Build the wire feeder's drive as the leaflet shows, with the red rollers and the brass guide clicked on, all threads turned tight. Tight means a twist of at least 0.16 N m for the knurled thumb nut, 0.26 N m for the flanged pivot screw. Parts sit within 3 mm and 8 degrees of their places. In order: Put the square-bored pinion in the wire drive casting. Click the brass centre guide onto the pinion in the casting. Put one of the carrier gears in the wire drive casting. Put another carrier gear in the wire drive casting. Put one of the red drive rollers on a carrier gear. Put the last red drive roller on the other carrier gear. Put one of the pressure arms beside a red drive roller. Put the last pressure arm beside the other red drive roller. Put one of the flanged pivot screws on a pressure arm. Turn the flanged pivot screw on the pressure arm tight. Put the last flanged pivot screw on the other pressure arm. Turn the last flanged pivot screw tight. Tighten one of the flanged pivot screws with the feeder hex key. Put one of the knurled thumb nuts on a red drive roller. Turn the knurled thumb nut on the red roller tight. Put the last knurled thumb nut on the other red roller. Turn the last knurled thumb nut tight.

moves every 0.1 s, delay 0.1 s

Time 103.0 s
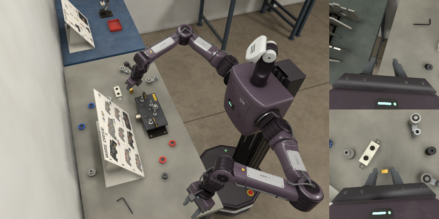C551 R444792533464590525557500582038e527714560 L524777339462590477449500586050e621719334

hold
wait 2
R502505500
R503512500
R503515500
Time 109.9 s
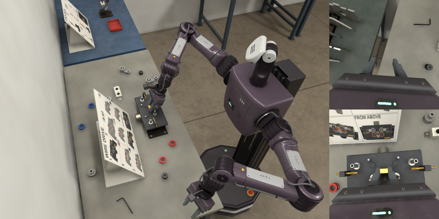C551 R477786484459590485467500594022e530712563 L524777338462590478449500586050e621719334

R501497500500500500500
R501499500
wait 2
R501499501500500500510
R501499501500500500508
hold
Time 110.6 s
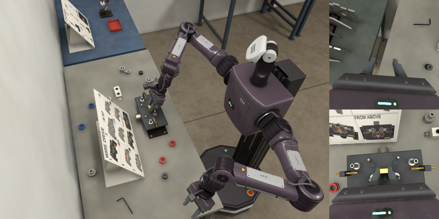C551 R477786484459590485467500594022e530712563 L524777338462590478449500586050e621719334

hold
R502499501
R502492501
R501483501500500500509
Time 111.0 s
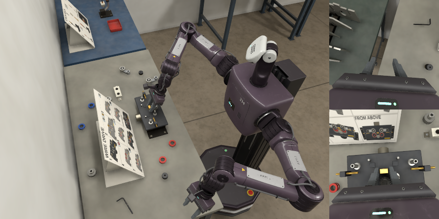C551 R477786484459590485467500594030e530712563 L524777338462590478449500586050e621719334

R497478503
R490479506500501500500
R476487512500503500500
R463495518500504500500
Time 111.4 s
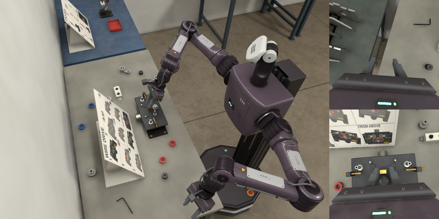C551 R475777485458590486467500595038e531710563 L525777338462590478449500586050e621719334

R457500521500505501500
R456500522500506501500e494496491
R456500522500506501500e492496488
R457498521500505501500 Le498496501
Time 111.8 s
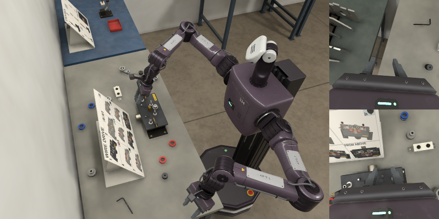C551 R456777494458590489475500597039e530710561 L524777338462590478449500586050e621719334

R458501521500505501500
R457503521500505502500
R459511521500505501500
R461518519500505501500
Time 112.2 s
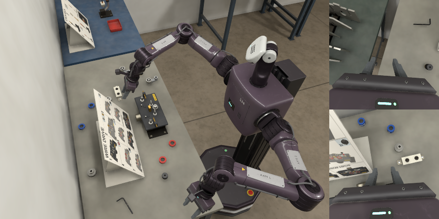C551 R437777503456589492482500598039e525710555 L524777338462590478449500586050e621719335

R461522518500506502500
R462522518500505502500
R466520517500504501500
R471517515500504501500
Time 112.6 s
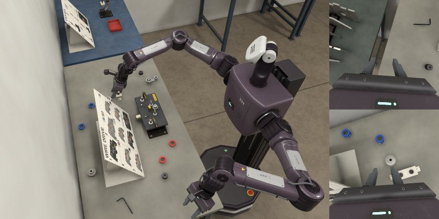C551 R419786512454589496490500599039e518714546 L524777338462590477449500586050e621719335

R481515510500503502500
R491512505
R498506502
hold
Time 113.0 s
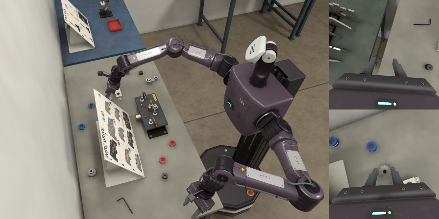C551 R409793516453588498494500600039e514719538 L524777338462590478449500586050e621719335

hold
R501500500
R501500500
hold
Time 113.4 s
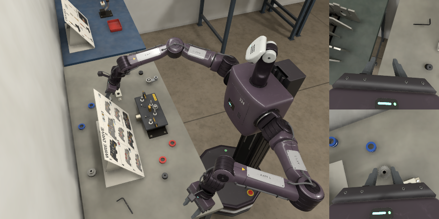C551 R409794516453588497494500600039e514720538 L524777338462590478449500586050e621719335

hold
hold
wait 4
R503505500500501500500
R503512500
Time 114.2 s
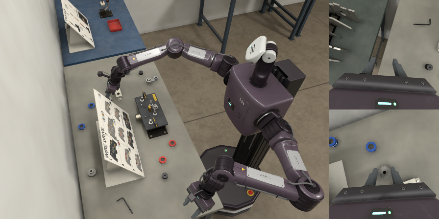C551 R409794516453588498494500600039e514720538 L524777338462590478449500586050e621719335

R503514501
R503511501499500499462
R503506500
R502502499500500500500
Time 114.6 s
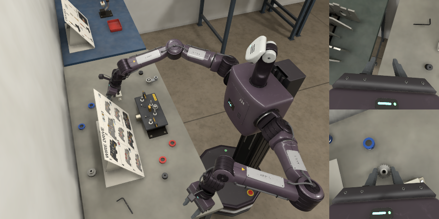C551 R409800517454589497495500600039e513722538 L524777338462590478449500586050e621719335

R502499500
hold
hold
hold
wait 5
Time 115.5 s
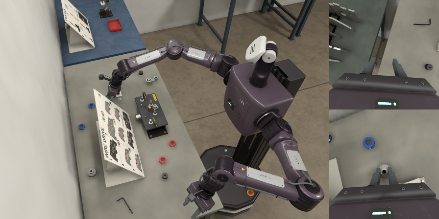C551 R410800516454589498495500600021e513722538 L524777338462590478449500586050e621719335

hold
R504489500
R509479498
R520472495
R532469492e513480522
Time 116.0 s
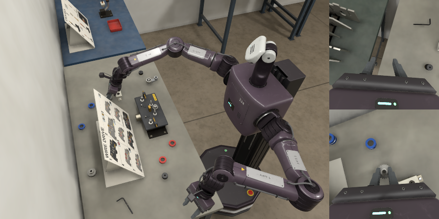C551 R412794516454589498495500600021e514720540 L524777338462590478449500586050e621719335

R538466489e516480523
R540466488e515484520
R540467488e515487518
R540467487e514488515
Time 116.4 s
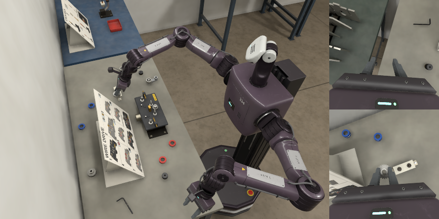C551 R428780511453588497495500600021e522712552 L525777338462590478449500586050e621718335

R542473487500499500500e513492514
R546480486
R549489485
R551496484
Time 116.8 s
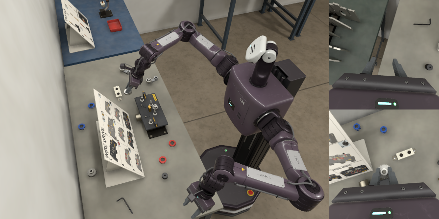C551 R447770504453588497494500600021e529708560 L524777338462590478449500586050e621718335

R551499484e508498508
R550500485e508491504
R547501486e506490501
R540503488e504491499
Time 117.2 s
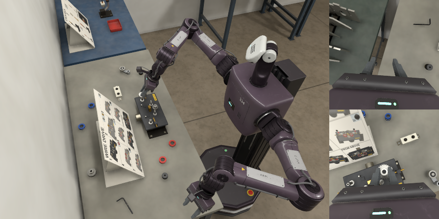C551 R469769497453588497494500600021e534707565 L524777338462590478449500586050e621718335

R526509493e502492498
R512512497e500495497
R504508499
hold
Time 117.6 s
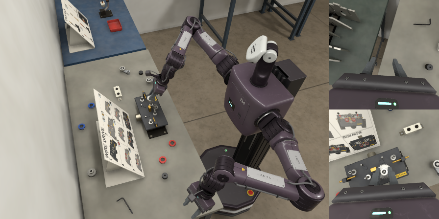C551 R478773494453588497494500600021e535704565 L524777338462590478449500586050e621718335

hold
hold
hold
hold
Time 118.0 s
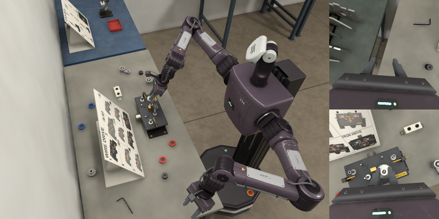C551 R478773494453588497494500600021e535705565 L524777338462590478449500586050e621718335

hold
hold
hold
R501500501
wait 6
R500501501500499500500
R500504501
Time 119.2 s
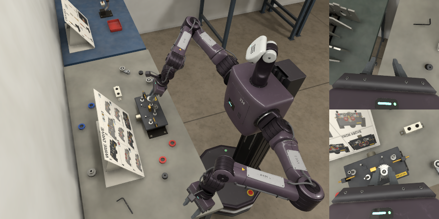C551 R478774494453588497494500600021e535705565 L524777338462590478449500586050e621718335

R501507500500499500500
R501508500
R501508501
R501508501
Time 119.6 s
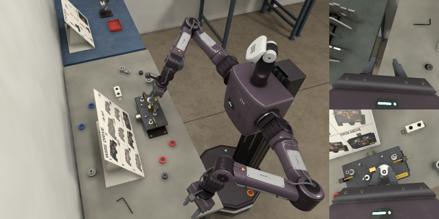C551 R478777494454589497493500600021e535706565 L524777338462590478449500586050e621718335

hold
hold
hold
R501503500
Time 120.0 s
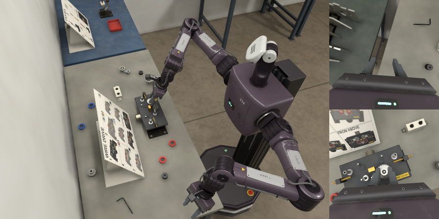C551 R478779494454589497493500600021e534707565 L524777338462590478449500586050e621718335

R501506500
R501507501
R501506501
R501506501
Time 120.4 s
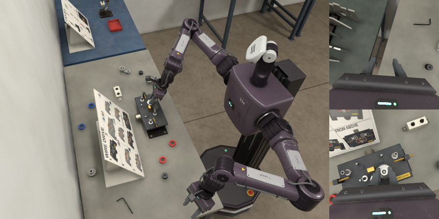C551 R478782494454589497493500600021e534708565 L524777338462590478449500586050e621718335

R501506501
R501504501
hold
hold
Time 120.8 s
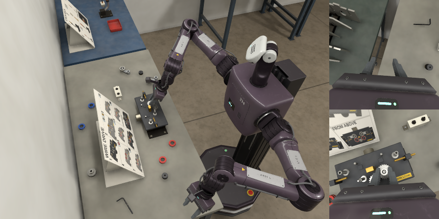C551 R478784494453588496493500600021e534709565 L524777338462590478449500586050e621718335

R501500501500500500510
R501500501500500499508
hold
R501500501500500500500
hold
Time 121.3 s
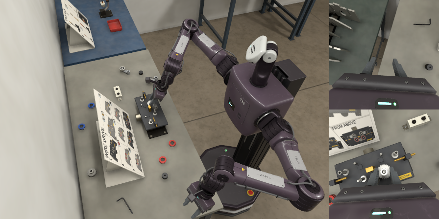C551 R478784495454589496493500600031e534709565 L524777338462590478449500586050e621718335

hold
R501495500
R501487500
R501482500
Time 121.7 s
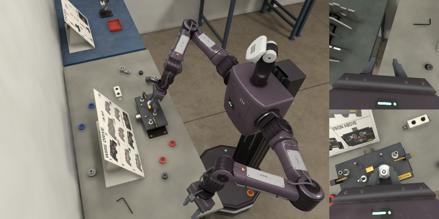C551 R478783494454589497493500600029e534708565 L524777338462590478449500586050e621718335

R501482501
R501486501
hold
R500498500
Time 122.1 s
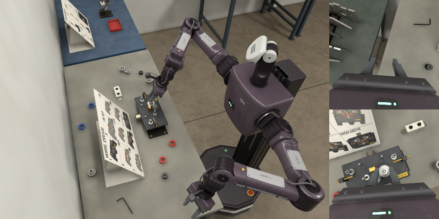C551 R478776495454589496493500600029e535707565 L525777338462590478449500586050e621718335

hold
hold
R501499501e500495498 L501498501
R502495501e500491498 L501495501e497495500
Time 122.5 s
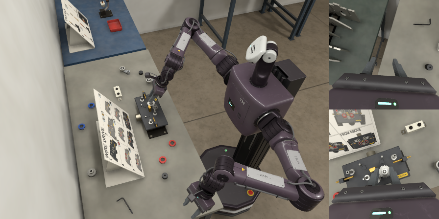C551 R478776494454589496493500600029e535707565 L524777338462590478449500586050e621718335

R502489501e499488498 L501490500e497490500
R501485501e498485498 L501485500e497484500
R501481501e498481498 L501480501e497480500
R501477501e498477498 L501476501e497477500
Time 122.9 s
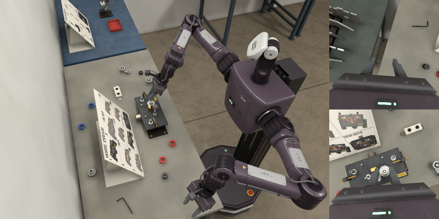C551 R478771494454589496493500600029e535701565 L524772338462590478449500586050e621714335

R501473501e499476498 L502473501e497476501
R501472501e499476498 L502472501e497476501
R501474500e499477498 L501474501e496476501
R501479500e498478497 L500479500e497478500
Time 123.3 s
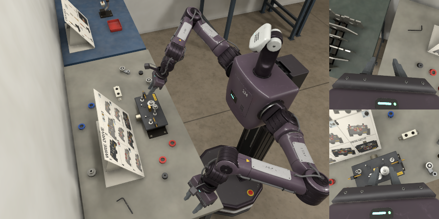C551 R478759495454589496493500600029e535691565 L525760338462590478449500586050e621704335

R501479501e498478498 L501479500e497478500
R501478501e498478498 L501477500e497477500
R501478501e498478498 L501477501e497477500
R501478501e498477498 L501478501e497478500
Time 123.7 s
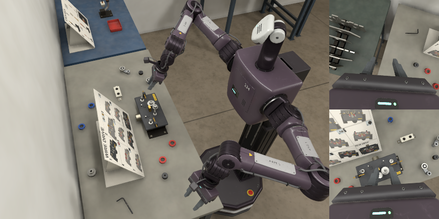C551 R478750494454589497493500600029e535682565 L524750338462590478449500586050e621694335

R501478500e498477497 L501478501e497478500
R501477500e498477497 L502477501e497477500
R501477501e499478498 L502477501e497477500
R501479501e499478498 L501479500e497478500
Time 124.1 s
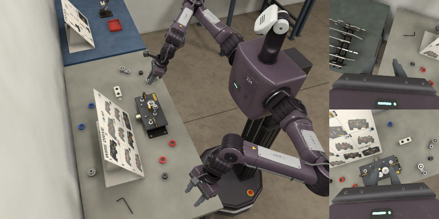C551 R478740494454589497493500600029e535672565 L524740338462590478449500586050e621684335

R501479501e498479498 L501479500e497478500
R501477501e498478498 L501477501e497477500
R501477501e498477498 L501477501e497477500
R501478501e498477498 L501477501e497477500
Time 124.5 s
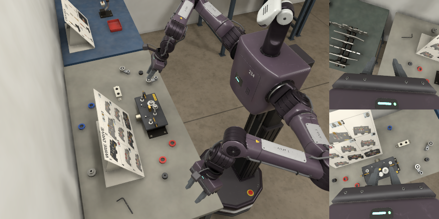C551 R478730494454589497493500600029e535662565 L524731338462590478449500586050e621675335

R501479501e498477498 L501478501e497477500
R501482501e498478498 L501482501e497478500
R502487500e497483497 L501488500e497483500
R502493500e498491497 L501493500
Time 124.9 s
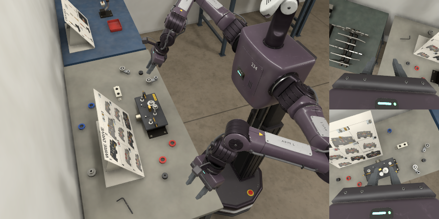C551 R478722494454589496493500600029e535652565 L524722338462590477449500586050e621665335

hold
hold
hold
hold
B501499499
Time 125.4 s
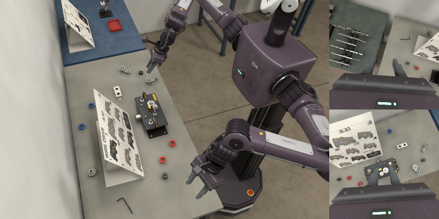C551 R478721494454589497493500600029e535650565 L524721338462590478449500586050e621663335

R501499501 B504495497
L501499501 B509489494
B514483491
B518477488
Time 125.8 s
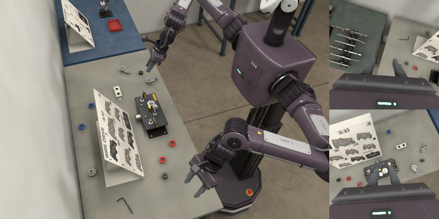C551 R476720496454589497494500600029e533650567 L522721340461590478450499586050e617663336

B522472484
B527466481
B530461478
B533458476
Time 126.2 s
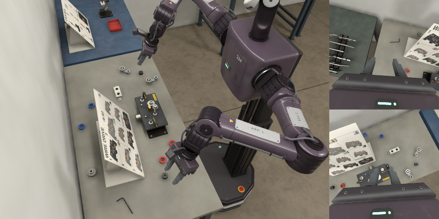C551 R464721512454589499498500600029e525650580 L501722354461590480454500589050e597663345

B536454474
B538451473
B540448472
B541446470
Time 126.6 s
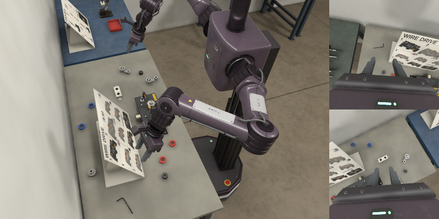C551 R446721538454589503506500600029e513650601 L471722377459590483461500592050e567663361

B542445469
B542445469
B542446470
B542447471
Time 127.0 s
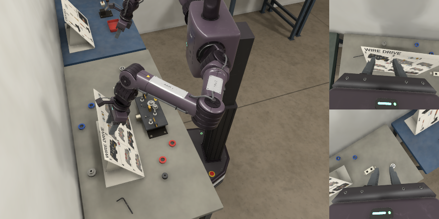C551 R428721572454589507516500599029e500650628 L438721409458590487470500595050e532663383

B540448471
B538451472
B535454475
B533458477
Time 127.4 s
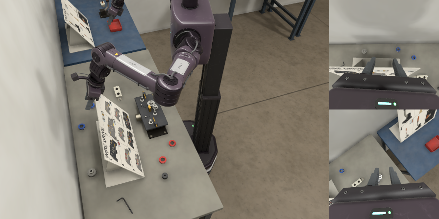C551 R414721605455589511524500597029e491650654 L409721442457590491478500598050e500663408

B529462479
B525468481
B522473485
B518479488
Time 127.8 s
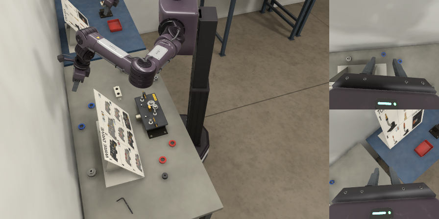C551 R405721631456589514531500595029e486650674 L390721468457590493485500599050e478663428

B513484491
B507490494
hold
hold
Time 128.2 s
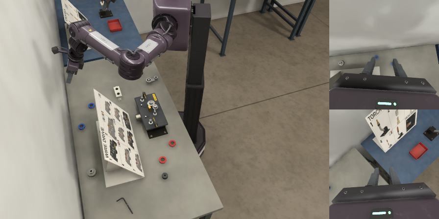C551 R402721642457589515534500594029e484650683 L381721480456590495488500599050e469663437

hold
hold
hold
hold
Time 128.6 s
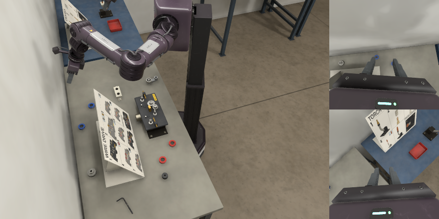C551 R403720641456589515534500594029e484650683 L382721479456590495488500599050e469663437

hold
hold
hold
hold
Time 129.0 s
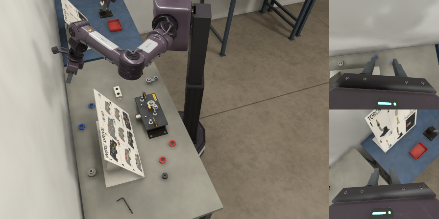C551 R402721641457589515534500594029e483650683 L382721480456590495488500599050e469663437

L501505501501495499500
L500512504503490498500
L499520506504484497500
L499526506505479497500
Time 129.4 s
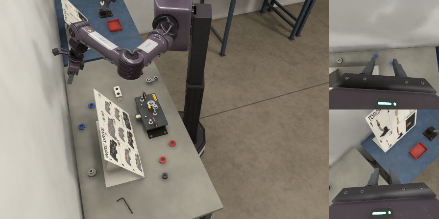C551 R402721641456589515534500594029e483650683 L382724480458591494480498598050e467663438

L500531506506476497500
L501533507507475496500
L501533507507474496500
L500533507507474496500
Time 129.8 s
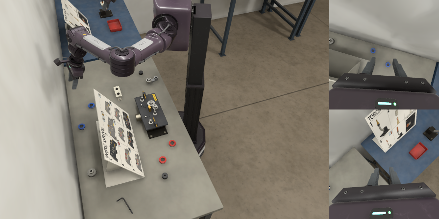C551 R402721641457589515534500594029e483650683 L381738483467594488447492585050e459664443

L500532507507474496500e478506516
L500532508506474496500e478507517
L500533508506475496500e479511517
L500533508507475496500e481514516
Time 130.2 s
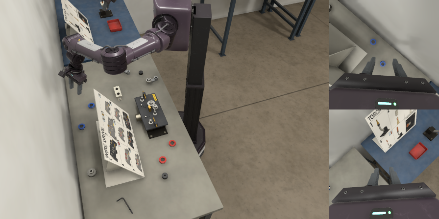C551 R402721641456589515534500594029e484650683 L380753486478597487418489556050e450667449

L500533508507474496500e483514516
L500532508507474496500e484517516
L500532508507474496500e486519516
L500532509507475496500
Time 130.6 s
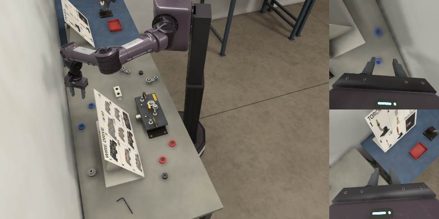C551 R402721641457589515534500594029e484650683 L380768490490599490402492518050e443674455

L500530508506477496500
L500526507505479497500
L500519506504484498500
L501512503503490499500
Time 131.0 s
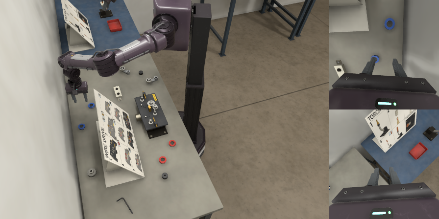C551 R402721641457589515534500594029e484650683 L379781493498600497402498481050e439682460

L501505502502495500500
L501501500
L501499500500500500500
hold
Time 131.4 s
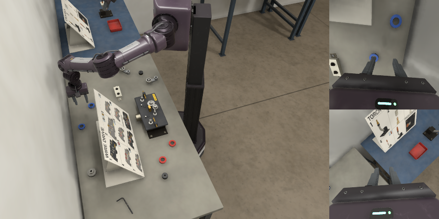C551 R402721641456589515534500594029e484650683 L379785494500600500404500471050e438684461

L501499500 B500501500
B497508500
B492521499
B487535499
